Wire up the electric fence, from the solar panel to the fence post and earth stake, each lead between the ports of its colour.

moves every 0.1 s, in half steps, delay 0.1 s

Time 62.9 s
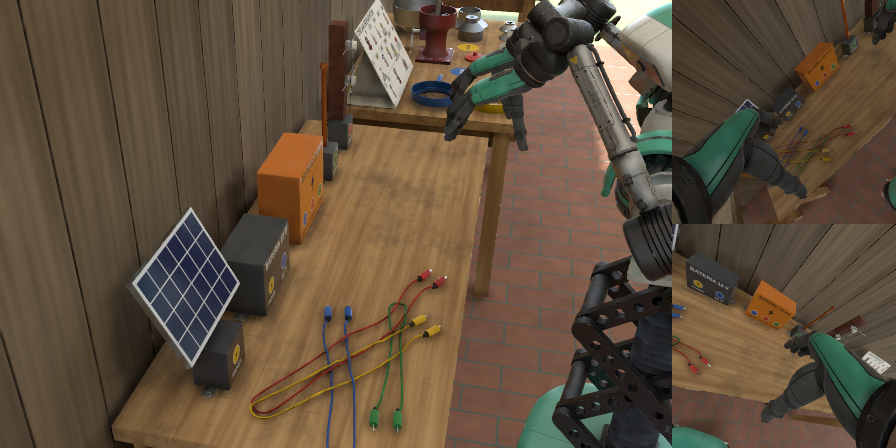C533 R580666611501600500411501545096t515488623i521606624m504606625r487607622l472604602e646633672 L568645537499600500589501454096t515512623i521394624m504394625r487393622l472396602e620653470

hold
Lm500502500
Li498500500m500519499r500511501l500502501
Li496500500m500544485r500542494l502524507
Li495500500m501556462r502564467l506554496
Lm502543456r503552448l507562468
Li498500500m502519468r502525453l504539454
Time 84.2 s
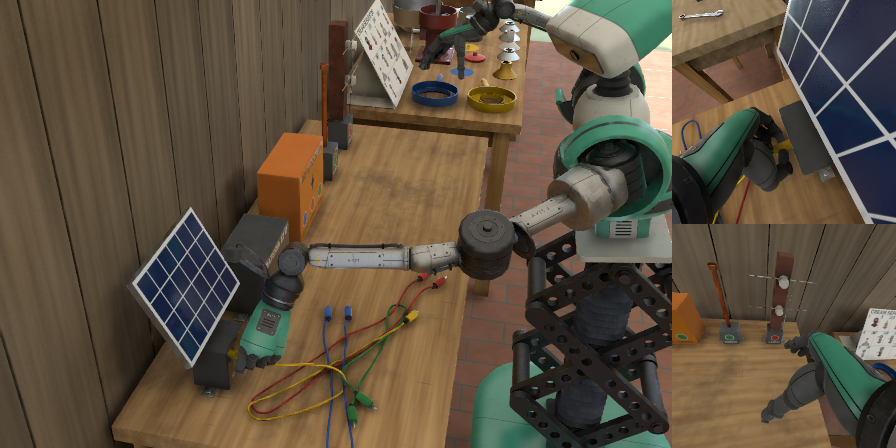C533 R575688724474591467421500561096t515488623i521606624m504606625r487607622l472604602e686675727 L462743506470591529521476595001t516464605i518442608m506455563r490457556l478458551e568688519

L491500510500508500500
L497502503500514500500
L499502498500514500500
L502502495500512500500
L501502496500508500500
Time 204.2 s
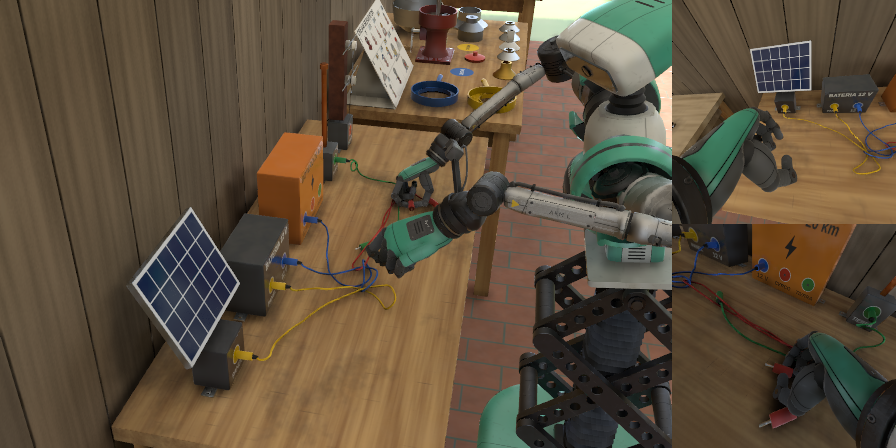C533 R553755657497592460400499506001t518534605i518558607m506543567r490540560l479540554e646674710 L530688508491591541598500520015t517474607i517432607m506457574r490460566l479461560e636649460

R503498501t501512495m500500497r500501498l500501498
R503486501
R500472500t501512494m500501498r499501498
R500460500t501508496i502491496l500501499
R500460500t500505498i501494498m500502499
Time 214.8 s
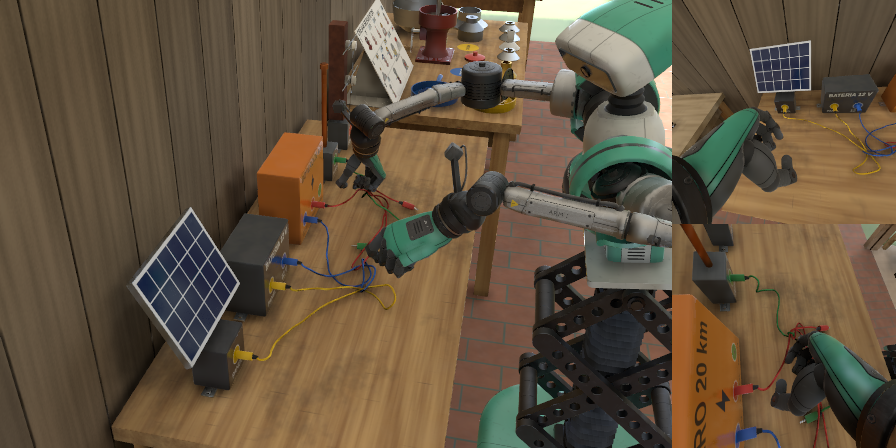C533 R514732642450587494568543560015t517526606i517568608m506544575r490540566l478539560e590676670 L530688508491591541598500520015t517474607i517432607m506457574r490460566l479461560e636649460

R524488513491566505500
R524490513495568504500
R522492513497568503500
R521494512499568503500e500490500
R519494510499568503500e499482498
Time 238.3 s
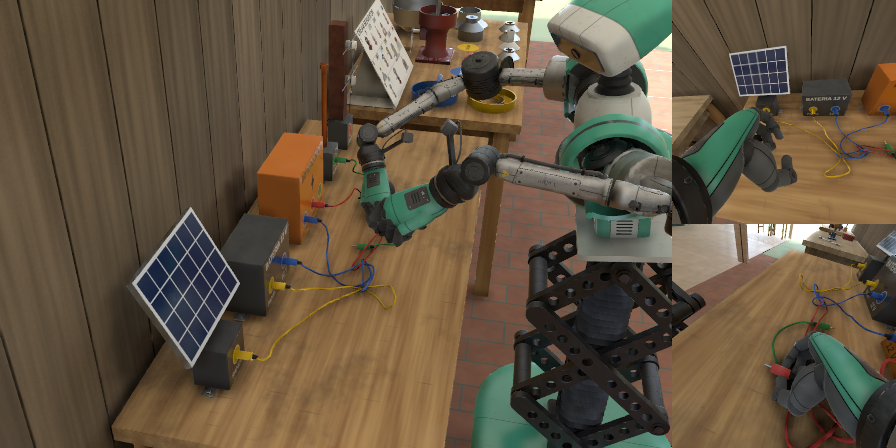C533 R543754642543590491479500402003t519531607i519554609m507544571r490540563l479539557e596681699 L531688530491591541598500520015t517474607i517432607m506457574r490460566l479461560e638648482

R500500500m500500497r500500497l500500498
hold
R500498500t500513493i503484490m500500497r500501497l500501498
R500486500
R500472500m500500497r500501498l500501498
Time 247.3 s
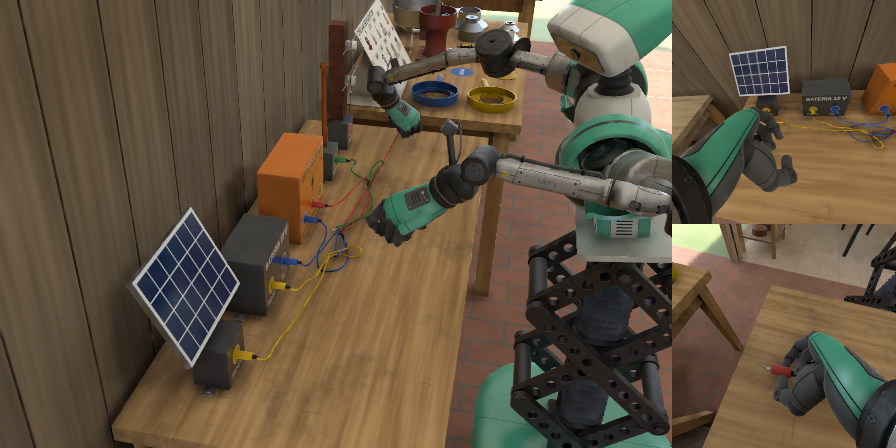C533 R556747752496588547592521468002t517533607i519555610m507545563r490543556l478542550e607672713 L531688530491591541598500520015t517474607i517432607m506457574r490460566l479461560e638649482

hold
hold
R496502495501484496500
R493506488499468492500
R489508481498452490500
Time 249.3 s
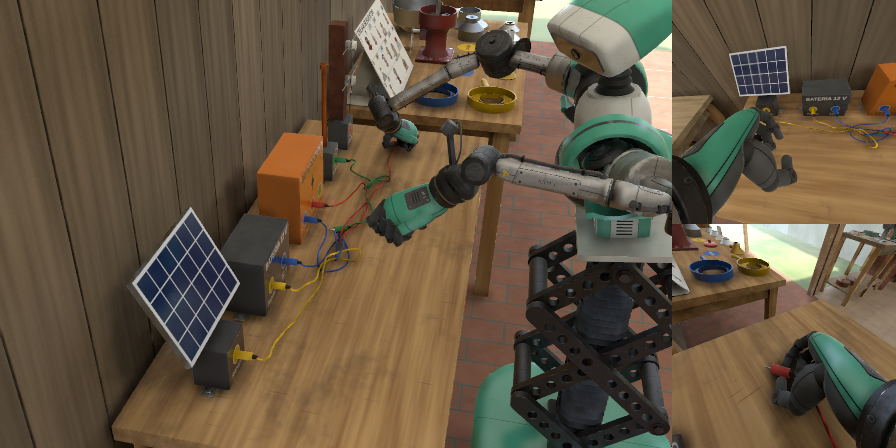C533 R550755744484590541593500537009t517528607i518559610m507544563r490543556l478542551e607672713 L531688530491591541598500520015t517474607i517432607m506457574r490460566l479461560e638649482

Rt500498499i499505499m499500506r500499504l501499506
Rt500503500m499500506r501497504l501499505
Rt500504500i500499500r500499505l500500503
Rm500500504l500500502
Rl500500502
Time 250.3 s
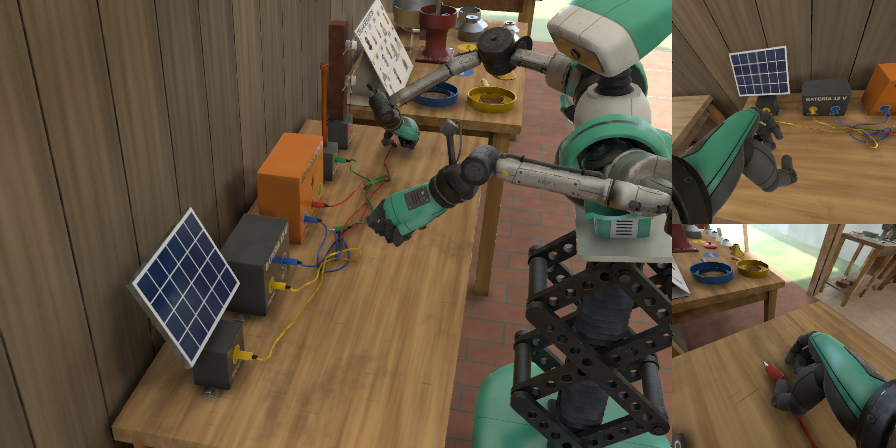C533 R551751742484590541593500537015t517526606i517568608m506544574r490540566l478539559e608670715 L531688530491591541598500520015t517474607i517432607m506457574r490460566l479461560e638649482

R515468465
R513476466
R509486478
hold
hold
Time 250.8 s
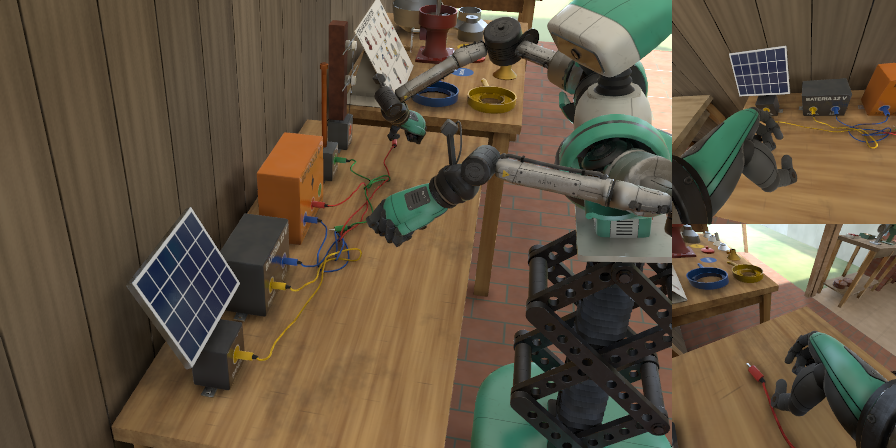C533 R554743734483590541593500537015t517526606i517568608m506544574r490540566l479539559e611665717 L531688530491591541598500520015t517474607i517432607m506457574r490460566l479461560e638649482

hold
hold
R496506508500506500500
R491512516500514500500
R485518523500520500500
R482520526500524500500
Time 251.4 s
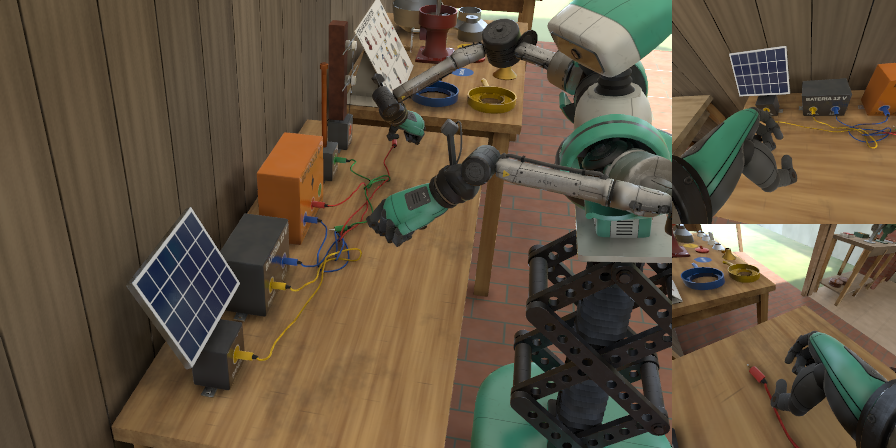C533 R553745736486590542595500532015t517526606i517568608m506544574r490540566l479539559e610667716 L531688530491591541598500520015t517474607i517432607m506457574r490460566l479461560e638649482

R480520528500526500500
R482522528498524501500
R487526522499518503500
R492528518501512502500
R496528512
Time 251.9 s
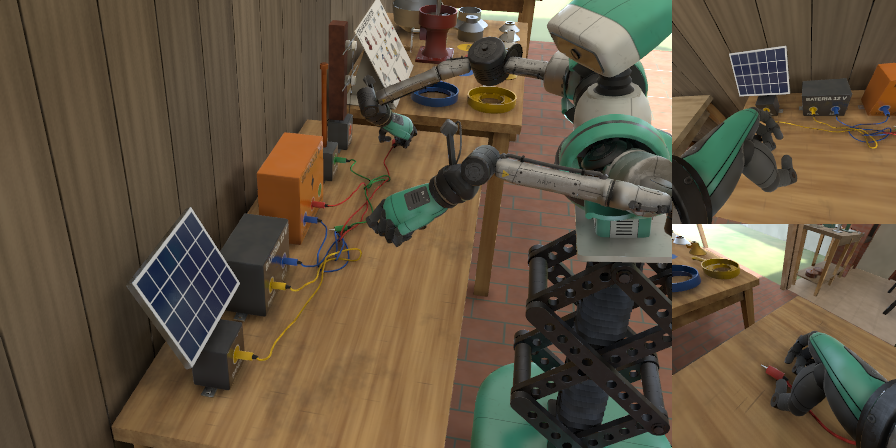C533 R549751743495590543599500511015t517526606i517568608m506544574r490540566l479539559e601676707 L531688530491591541598500520015t517474607i517432607m506457574r490460566l479461560e638649482

R498524507
R499514503
hold
hold
Rt500503500i500498500
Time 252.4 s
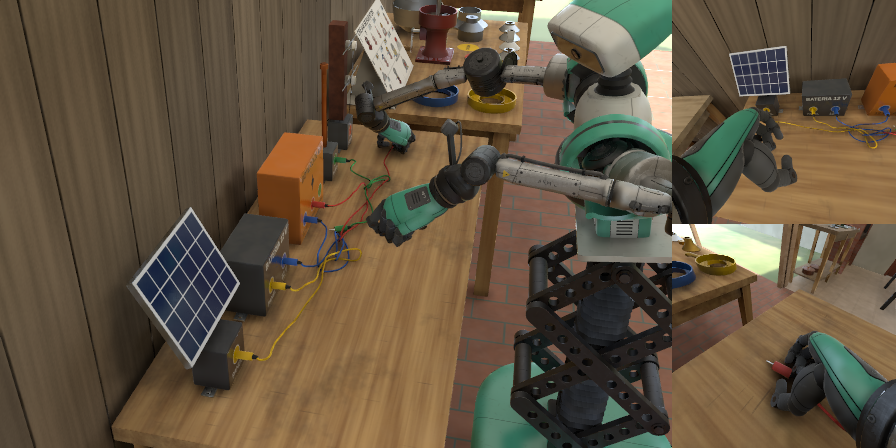C533 R549756745496590543600500509015t517526606i517568607m506544574r490540566l479539559e599680703 L531688530491591541598500520015t517474607i517432607m506457574r490460566l479461560e638649482

Rt500505500i500495500
R498502501
Rt500503500i500496500
Ri500496500
Rt500502500i500496501
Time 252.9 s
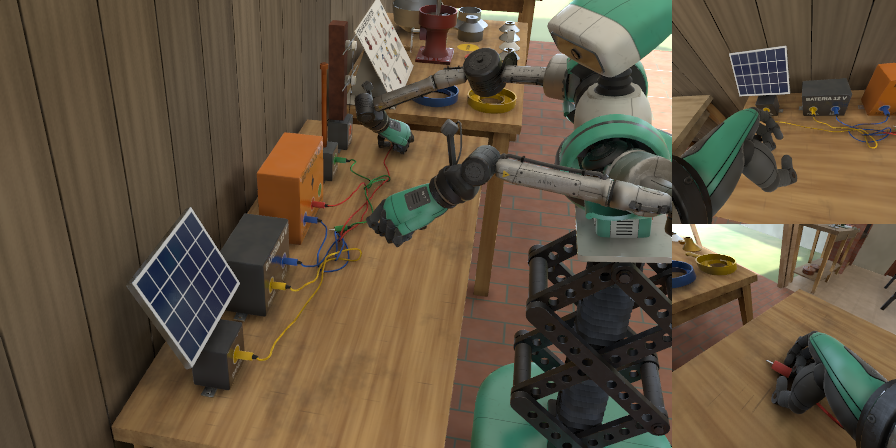C533 R548756745496590543600500509009t517530606i518564607m506544574r490540566l479539559e598681703 L531688530491591541598500520015t517474607i517432607m506457574r490460566l479461560e638649482

Rt500502500i500496501
Rt500503500i500496500
Rt500503500i500495500
Rt500501499i500498499
Rt501505497i501494497m500500497r500501498l500500498
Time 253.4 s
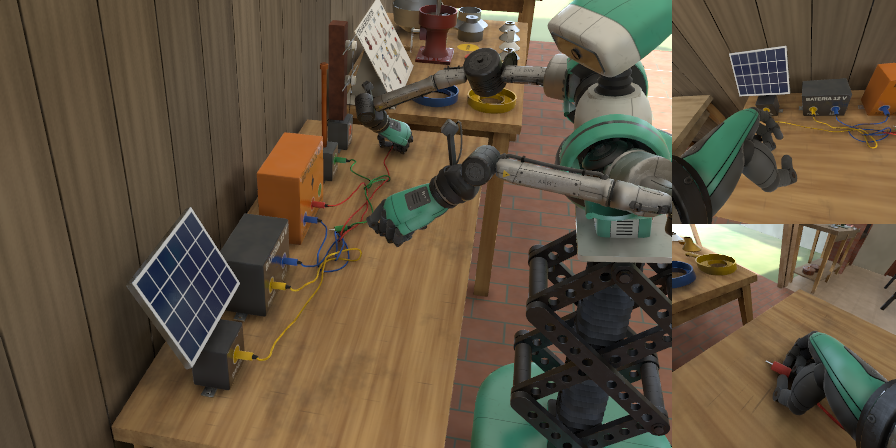C533 R548756745496590543600500509004t517532607i518560608m506544574r490540566l479539559e598680703 L531688530491591541598500520015t517474607i517432607m506457574r490460566l479461560e638649482

Rt501510494i502490494r500500497
Rt502511494i502490494m500500497l501500497
Rt501512495i502489495m500500497r500500497
Rt501507498i501492497m500500497r500500497l501501498
Rt501503499i501495499m500500497l500500498
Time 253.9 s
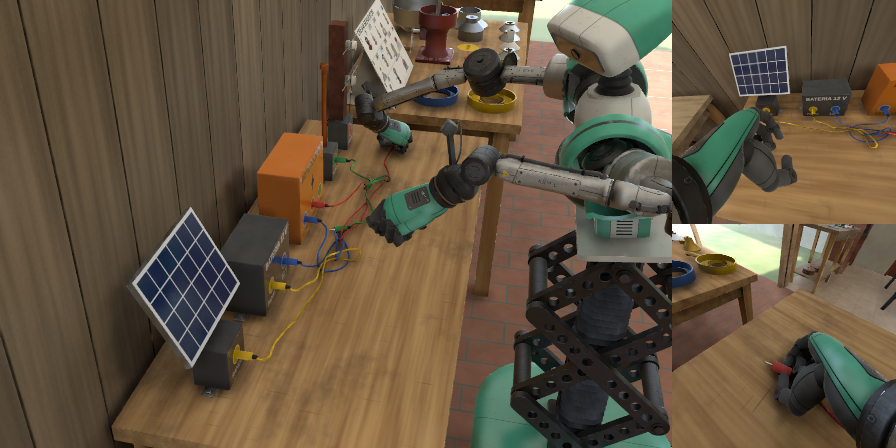C533 R548756745496590543600500509002t518534605i518558607m506544571r490540563l479539557e598681703 L531688530491591541598500520015t517474607i517432607m506457574r490460566l479461560e638649482

R500500500t501505498i501494498m500500497r500500497l500500498
Rt501507497i501493497m500500497l500500498
R501498502t501508496i502491495m500500497r500501497l500501498
R501486502t501507497i502493496m500500497l500501498
R500472500t500505498i501494497m500500497r500501498l500501498
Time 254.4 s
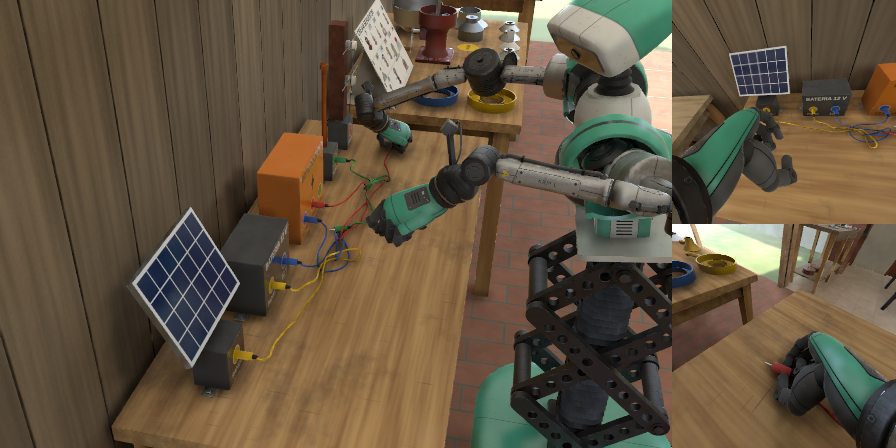C533 R548756745496590543600500509002t518534606i518558608m506544566r490540559l479540553e598680703 L531688530491591541598500520015t517474607i517432607m506457574r490460566l479461560e638649482

R502464499t500504499i500495498m500501498r500501498l500501498
R502462499
R502464499t501504498r500501499
R500470500r499502499
R501484502
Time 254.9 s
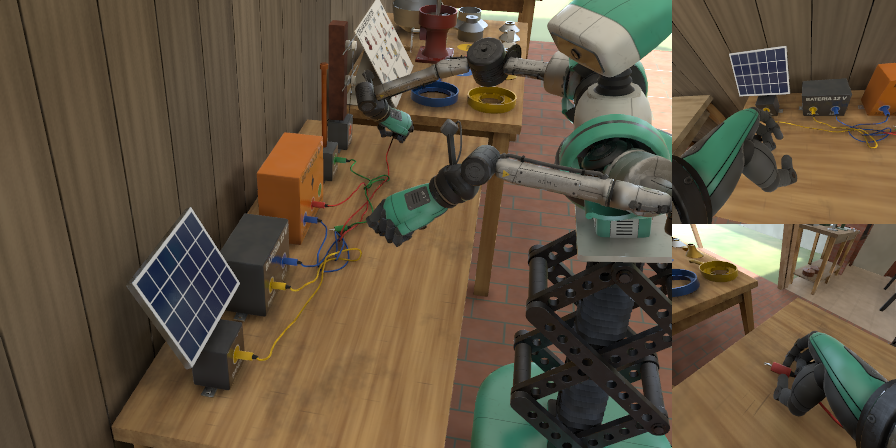C533 R548747745496590543600500509003t517534606i518559608m506545563r490541556l478542551e601674707 L531688530491591541598500520015t517474607i517432607m506457574r490460566l479461560e638649482

hold
hold
R499500498
hold
R497494499501488502500
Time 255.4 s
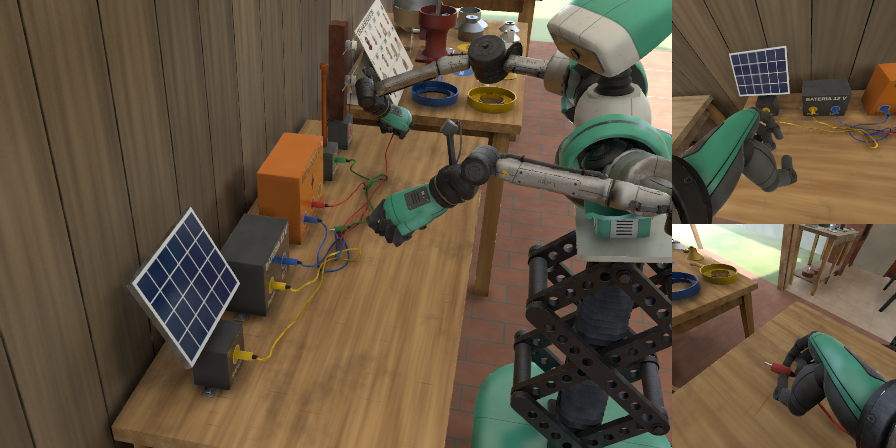C533 R548745745496590543600500509003t518534606i518559608m506545563r490543556l478542551e601673707 L531688530491591541598500520015t517474607i517432607m506457574r490460566l479461560e638649482

R495488498501474502500
R493480498501460504500i501494497
R492478496499450504500
R490480495499442504500t501506497i502493496
R488486496498438505500t501508496i502492495
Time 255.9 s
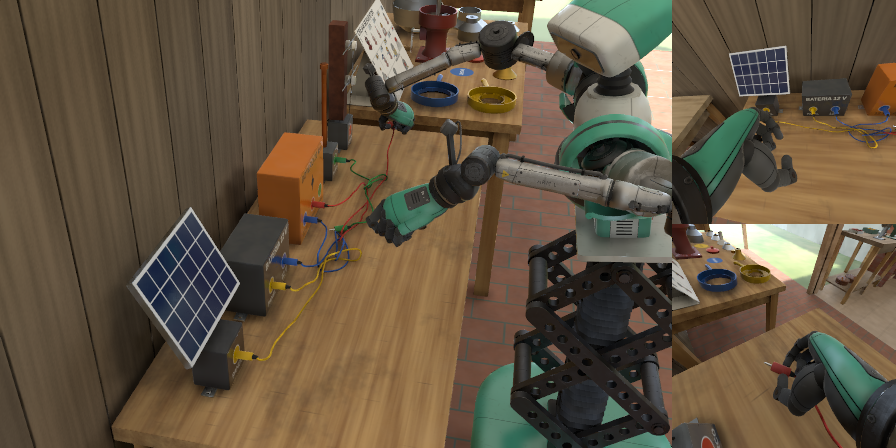C533 R546741744479590539591504541003t518534606i518559608m506545563r490543556l478542551e608667714 L531688530491591541598500520015t517474607i517432607m506457574r490460566l479461560e638649482

R488492496498438505500t501506497i502493496e562486542
R486498497498438505500t500505498i500494497e565498540
R484506497496436506500t500504499e562512537
R485512499496438506500e565516534
R487516500496442506500t501506497i501493496e556514527
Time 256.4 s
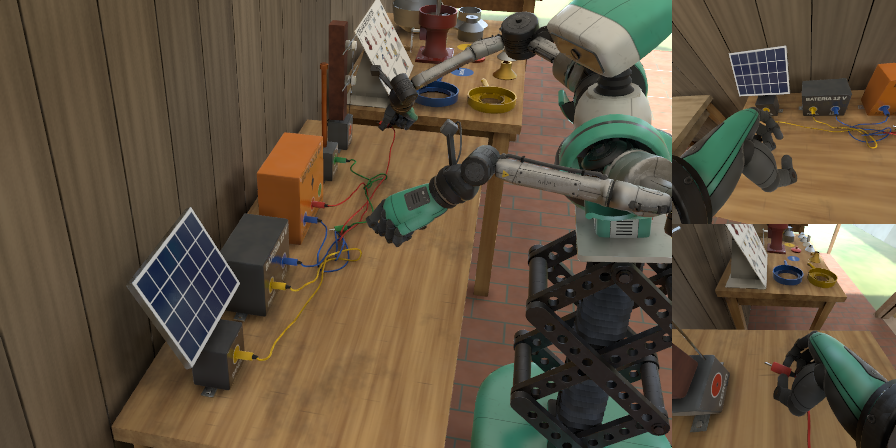C533 R541740742457589516552510585003t517534606i518559608m506545563r490543556l478542551e624664725 L531688530491591542598500520015t517474607i517432607m506457574r490460566l479461560e638649482

R485516499495448504500t501508496i501492495e545506518
R477516502497462503500t502509496i502491495
R470514505499476503500t501510495i502490494
R467512508500488500500t501511495i502489494
R469508507
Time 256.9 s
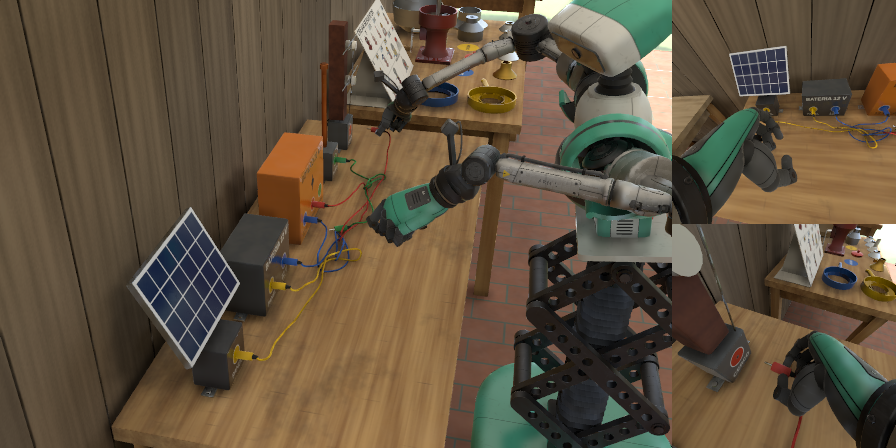C533 R536744741452587497520514597003t518534606i518558607m506545563r490543556l478542551e631666728 L531688530491591541598500520015t517474607i517432607m506457574r490460566l479461560e638648482

R481502505t501507497i501492496
Rt501504499i501495498
hold
Rt501504498
hold
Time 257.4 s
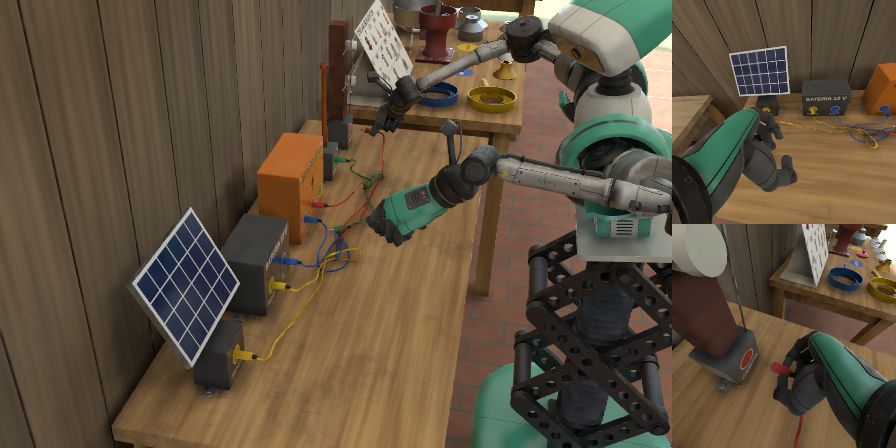C533 R531745742452588497518514597003t518533607i518558608m506545563r490543556l478542551e628667727 L531688530491591541598500520015t517474607i517432607m506457574r490460566l479461560e638648482

hold
hold
R485500501499496498500
R473502501499494496500
R468502501
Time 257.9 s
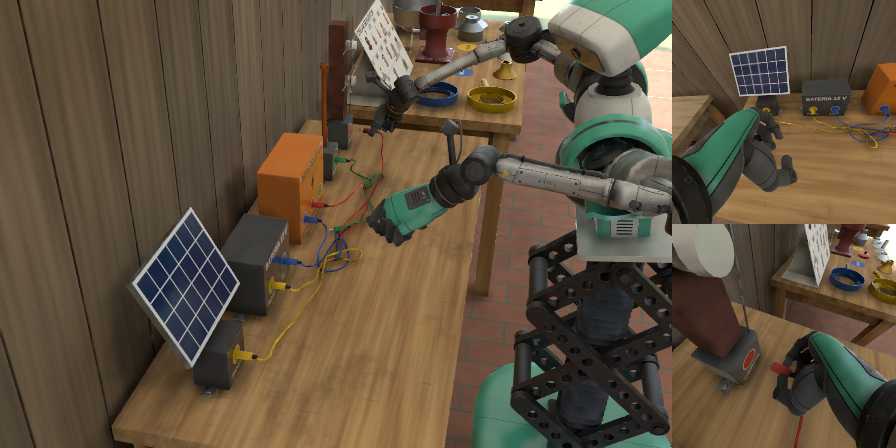C533 R529745742453588495517514598003t518533606i518558608m506545563r490543556l478542551e627667726 L531688530491591541598500520015t517474607i517432607m506457574r490460566l479461560e638648482

R473500501499498498500
R480498503
R486498503
R489498504
R488498502500502500500
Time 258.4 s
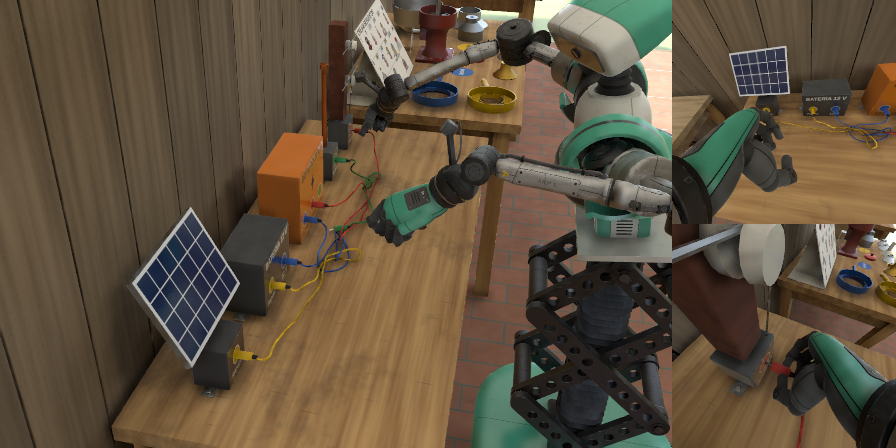C533 R524745743454589494516514598003t518533606i518558608m506545563r490543556l478542551e621668724 L531688530491591541598500520015t517474607i517432607m506457574r490460566l479461560e638648482

hold
R496500499t500506497i501494496
Rt501507497i502492496
Rt501508496i502491495
Rt502509496i502490495
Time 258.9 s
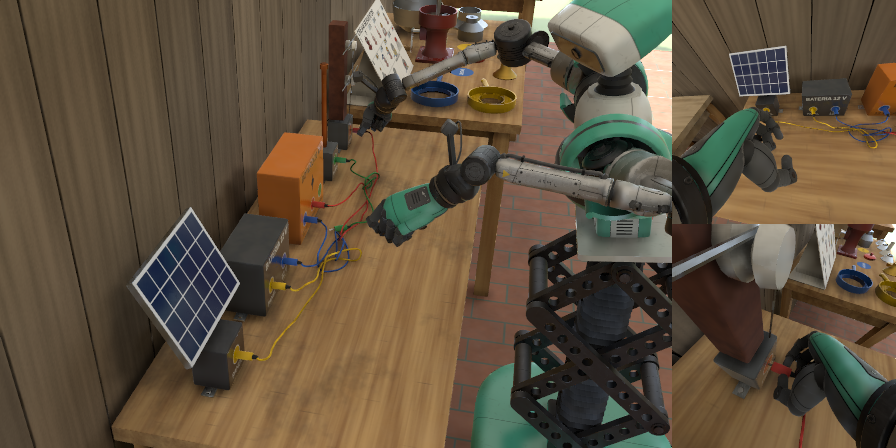C533 R523745743454589495517514598003t517534606i519558607m506545563r490543556l478542551e619668723 L531688530491591541598500520015t517474607i517432607m506457574r490460566l479461560e638648482

Rt501511495i501489494
Ri502489494
hold
Rt502514493i503487492
Rt503521487i503480485r500500501
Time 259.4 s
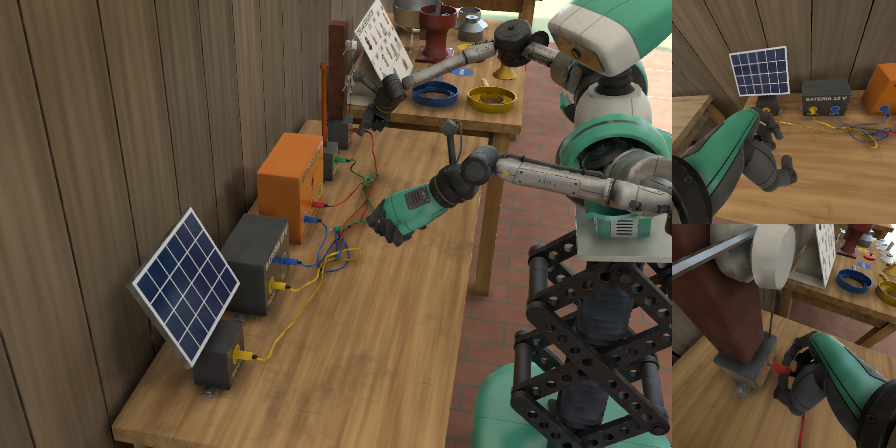C533 R523745744454589495517514598002t517534606i520558608m506545563r490543556l478542551e619668723 L531688531491591541598500520015t517474607i517432607m506457574r490460566l479461560e638648482

Rt504523486i504478484
Rt503520489i504480488r500501500
Rt502518490i504481488
Rt503521488i505479485
R497498499t503523486i505477483
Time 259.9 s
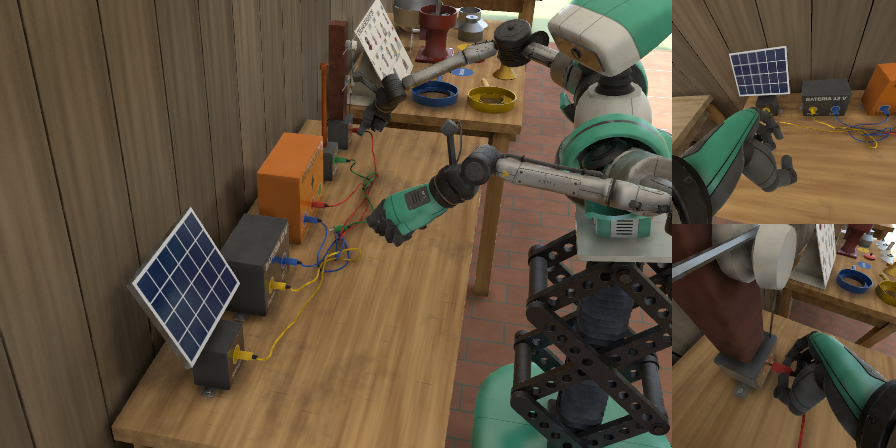C533 R522745743454589495517514598001t518535605i519558608m506545563r490544556l478542551e619668723 L531688531491591541598500520015t517474607i517432607m506457574r490460566l479461560e638648482

R489498498500504500500
R479496495500508500500
R474496492501510502500
R471496491501508502500
R476496492500504500500
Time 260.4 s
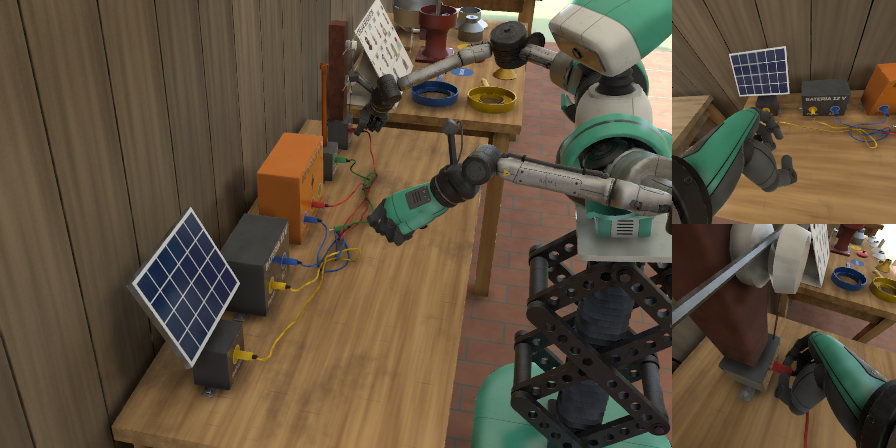C533 R520745743454589498523514596001t516536605i518559608m506545563r490544556l478542551e616669720 L531688531491591541598500520015t517474607i517432607m506457574r490460566l479461560e637648482

hold
hold
R482496492501498502500
hold
hold
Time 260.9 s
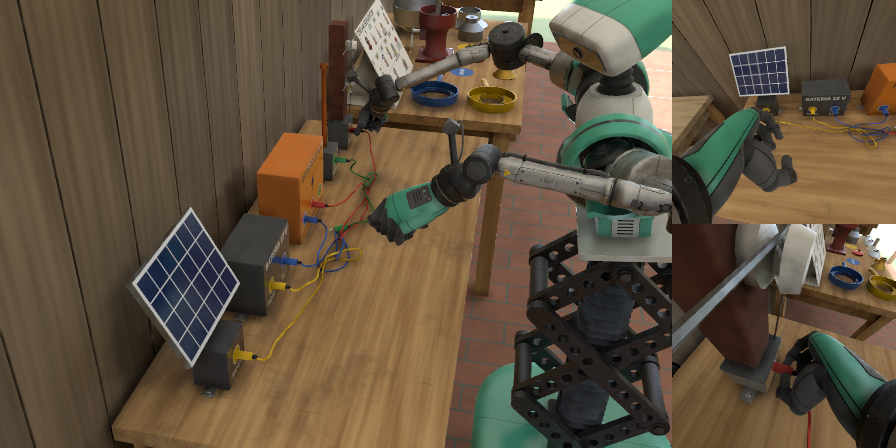C533 R520745743454589499525514596000t515537605i518559608m506545563r490544556l478542551e614669719 L531688531491591541598500520015t517474607i517432607m506457574r490460566l479461560e637648482

R488496496500492500500
R495498498500486500500
R500498500500486500500
R503498501500488500500
R500498500500492500500
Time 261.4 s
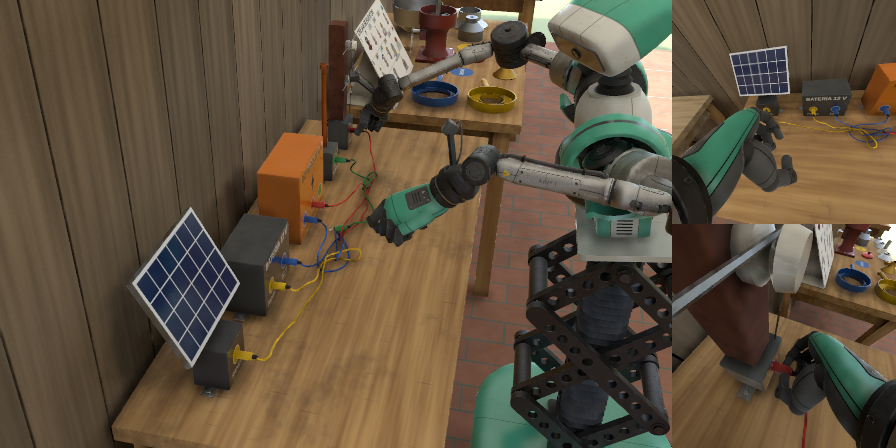C533 R520745743454589495518514597001t517536605i518559608m506545563r490544556l478542551e617669721 L531688530491591541598500520015t517474607i517432607m506457574r490460566l479461560e638648482

R500498500t502518489i504481488
Rt500506497i501493497
Rt499500500i500500501
Rt500499500i500501500
Rt500499500i500501499
R500502500t500498501i500501499
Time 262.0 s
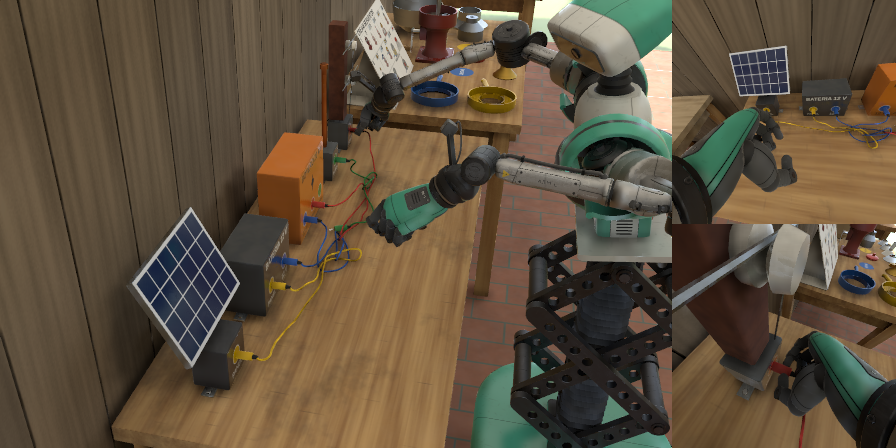C533 R521745744454588494516514598004t517534606i518561609m506545563r490544556l478542551e618668722 L531688530491591541598500520015t517474607i517432607m506457574r490460566l479461560e638648482

Rt499494499i499505499m500500502r500499501l500499501
Rt499490500i499508499m500499506r500500503
Rt500492500m500500506r500499504l501498505
Rt501497501i500503500m500500506r500498507l501499504
R503498501m500500506l501498504
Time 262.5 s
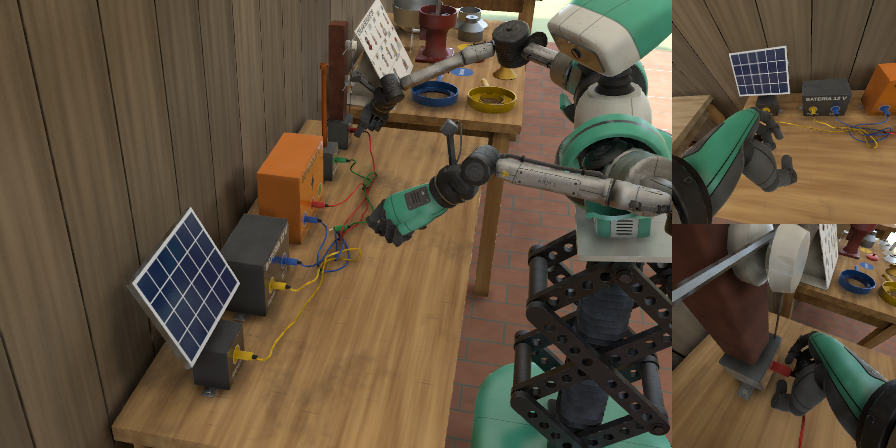C533 R521745744454589494516514598017t517524606i517569607m506544568r490543559l478540554e618669722 L531688530491591541598500520015t517474607i517432607m506457574r490460566l479461560e638648482

R513488500r500499502l500500504
R523476500t500501500r500500502l500500504
R532466499r500500502
R535462498
R532468499r500499501
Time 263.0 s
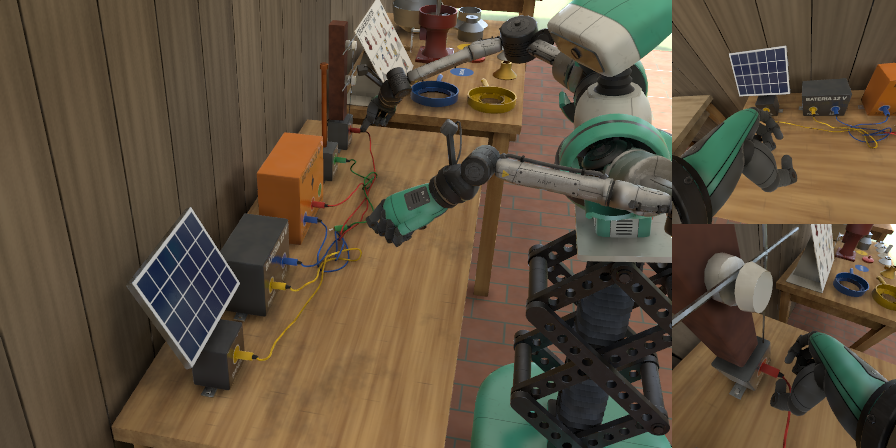C533 R526740744454588494516514598015t517526607i517568608m506544574r490541565l478539559e623666725 L531688530491591541598500520015t517474607i517432607m506457574r490460566l479461560e638648482

R525476499r500499501
R513488500m500500501
hold
R499500498
hold
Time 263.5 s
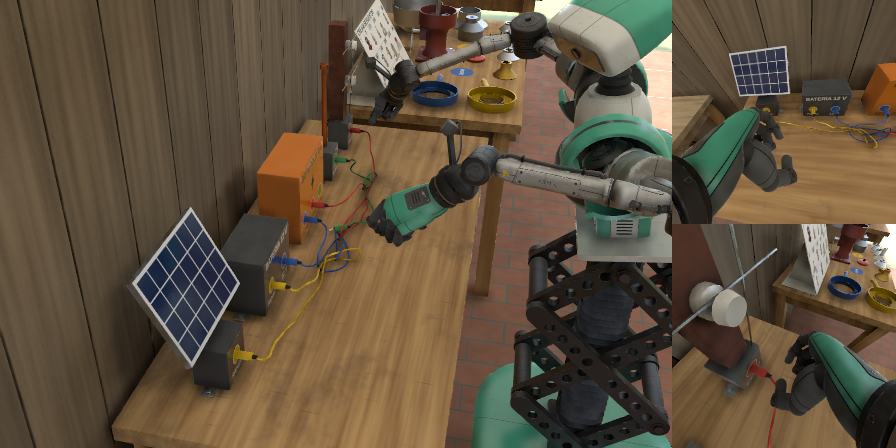C533 R530735743454588494516514598015t517526607i517568608m506544574r490540566l478539560e630665727 L531688530491591541598500520015t517474607i517432607m506457574r490460566l479461560e638648482

hold
hold
R498494477499498498500e492490496
R497488450t499497500i499503500e494486496
R498482424499498498500t499491501i499508500e492486495
R498480407497498499500t498486505i498513505e484484491
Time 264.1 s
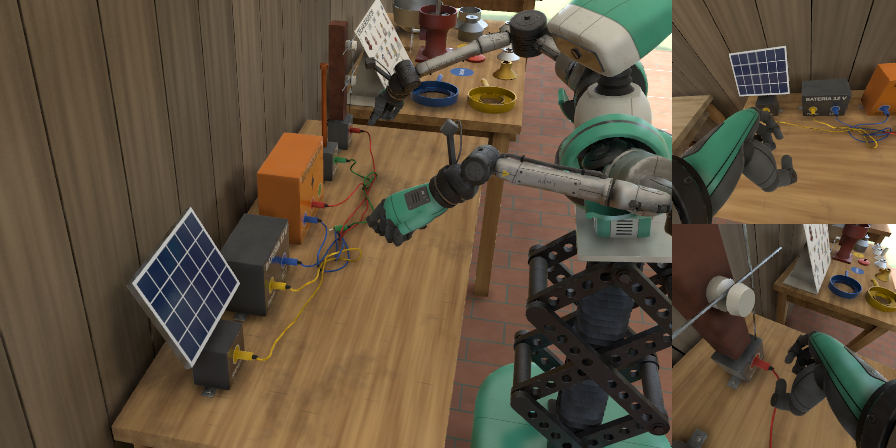C533 R530734738454589494515515598016t517526607i517569608m506544575r490540566l478539560e629663727 L531688531491591541598500520015t517474607i517432607m506457574r490460566l479461560e638649482

R496478395497498499500t497484512i498516514
R496480389497496499500t499485515i499516516
R495486387496496499500t501488512
R495488387496496499500
R497492386497496499500i500501501
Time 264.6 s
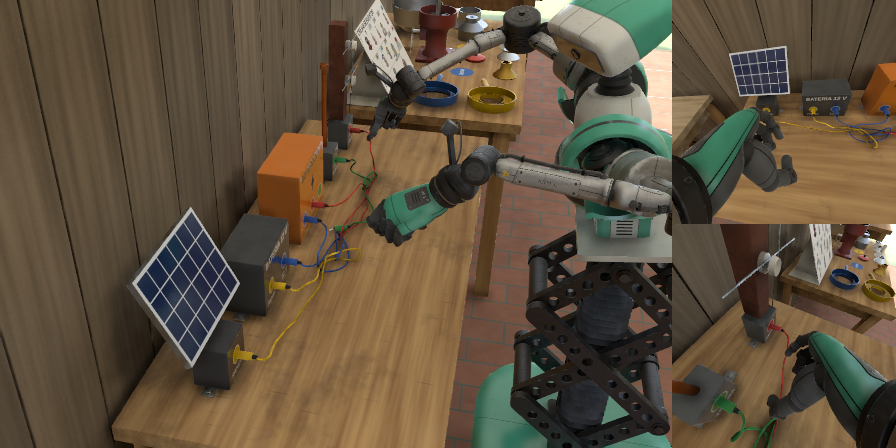C533 R529729710455589491512517598049t515504622i515592624m506544575r490540566l478539560e622659723 L531688530491591541598500520015t517474607i517432607m506457574r490460566l479461560e638649482

R497496384497496499500t499500501e449490463
R497502384495496498500e446488458
R495506387
R495512387497496499500
R495518387497496499500
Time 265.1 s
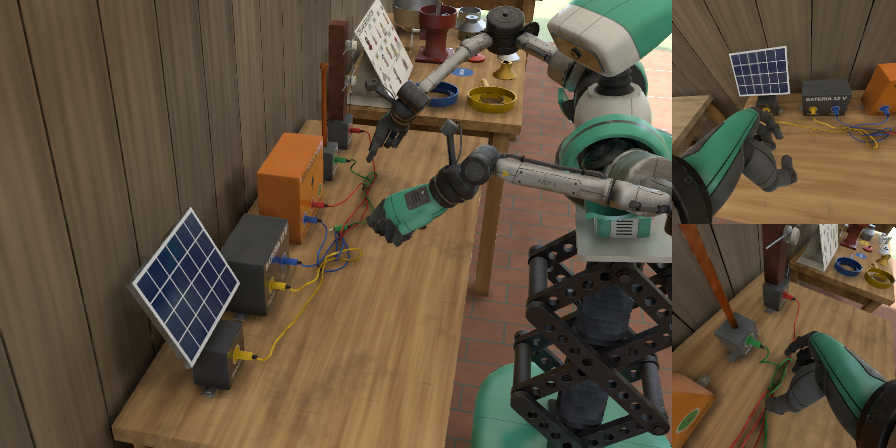C533 R528728679456589487510519598052t515502625i515593625m506544575r490540566l478539560e608657713 L531688530491591541598500520015t517474607i517432607m506457574r490460566l479461560e638648482

R495520387496496499500
R497524391496496499500
R498524399497496499500
R497524410497498499500
R498518429497498499500
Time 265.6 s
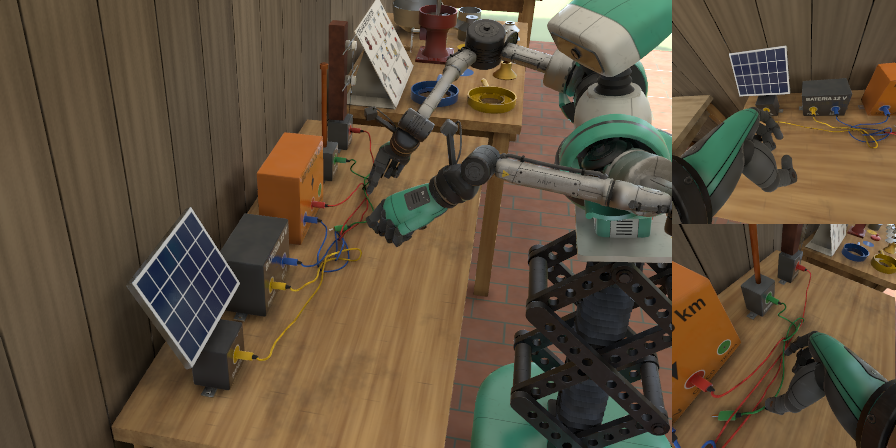C533 R527734650458589483507521597052t515502625i515593625m506544575r490540566l478539560e594661696 L531688530491591541598500520015t517474607i517432607m506457574r490460566l479461560e638648482

R499512449
R501506474498498501500
R501502491
R500500500e499494496
hold
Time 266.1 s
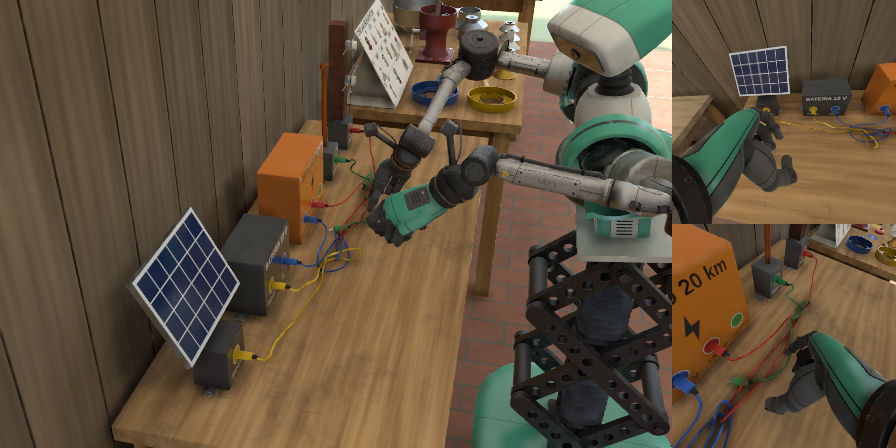C533 R527737638458589482506523597052t515502625i515593625m506544575r490540566l478539560e589664688 L531688530491591541598500520015t517474607i517432607m506457574r490460566l479461560e638648482

hold
hold
R495518493
R490538484
R490542484
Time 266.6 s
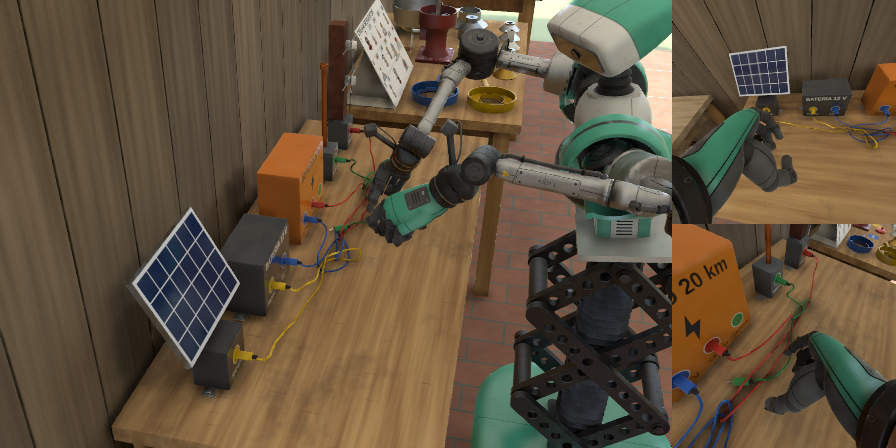C533 R527738637458589482506523597052t515502625i515593625m506544575r490540566l478539560e589664687 L531688530491591541598500520015t517474607i517432607m506457574r490460566l479461560e638649482

R495536491
R501530497
R508526497
R518516496
R527506492
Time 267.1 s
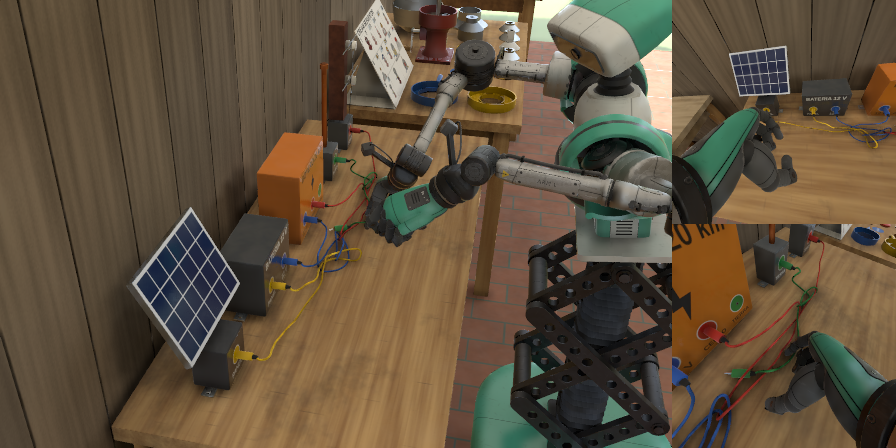C533 R526748635458589482506523597052t515502625i515593625m506544575r490540566l478539560e587669683 L531688530491591541598500520015t517474607i517432607m506457574r490460566l479461560e638649482

R533504492
R535504492
R536504493
R538504493i498500501
R538504493
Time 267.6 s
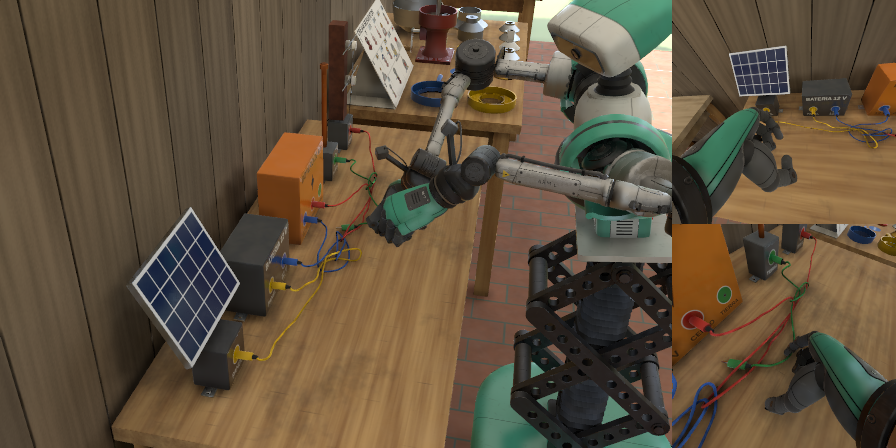C533 R534748633458589482505522597052t515502625i516592625m506544575r490540566l478539560e588668685 L531688530491591541598500520015t517474607i517432607m506457574r490460566l479461560e638649482

R535504492
R535506492i497499500
R533506492i497499499
R524506496
Ri496499499
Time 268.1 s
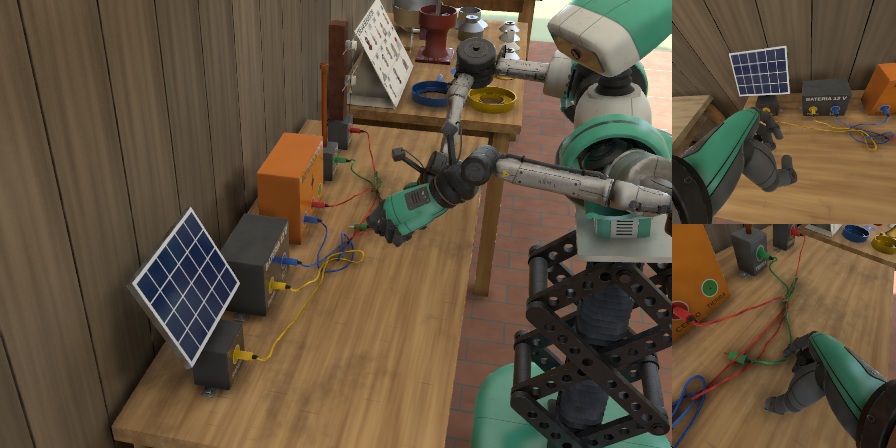C533 R543748631457589482505522597052t515502625i516592626m506544575r490540566l478539560e588668686 L531688530491591541598500520015t517474607i517432607m506457574r490460566l479461560e638649482

hold
hold
hold
R515506501
R529508502
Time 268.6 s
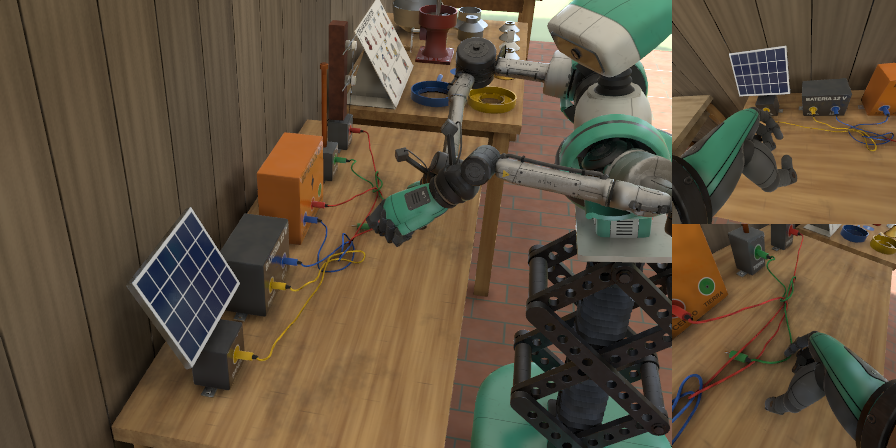C533 R544748631458589482505522597051t515502625i515592625m506544575r490540566l478539560e588668686 L531688530491591541598500520015t517474607i517432607m506457574r490460566l479461560e638649482

R536508504
R538510505497502497500i497502500
R536510506
R536512506i497504499
R536512506
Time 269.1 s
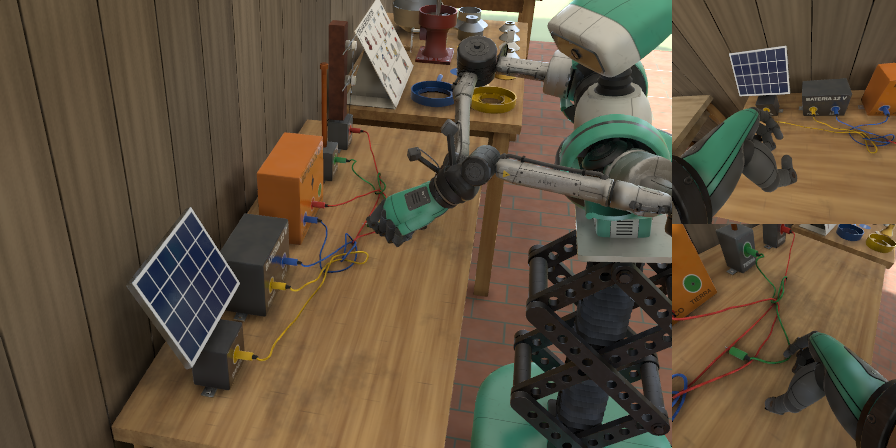C533 R551748632457589482505522597050t515502625i516589626m506544575r490540566l478539560e589668688 L531688530491591541598500520015t517474607i517432607m506457574r490460566l479461560e638649482

R536512506496502495500i496506499
R525512504i495507499
hold
Ri495508498
hold
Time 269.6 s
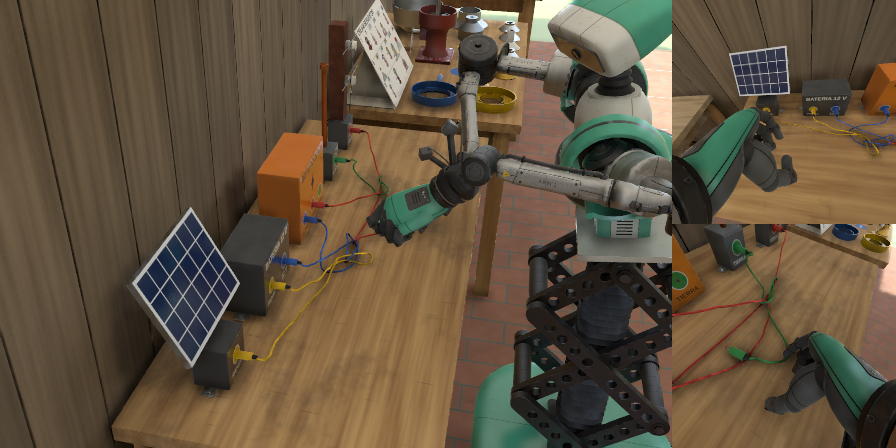C533 R557748633458589482505522597050t515502625i516590626m506544575r490540566l478539560e590668690 L531688530491591542598500520015t517474607i517432607m506457574r490460566l479461560e638649482

Ri495507498
hold
hold
R501502502
R499492503t500501500i497500496
R495484504t500504497i500490489
